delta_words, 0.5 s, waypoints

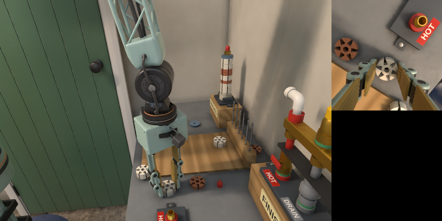R -38 503 476, 0 100 0, -87 0 -49, 46. Base. Camera 534, -4 46 89, 100 9 0

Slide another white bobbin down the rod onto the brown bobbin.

R left 8 up 131 away 134 ccw 6 close 4 B500500500
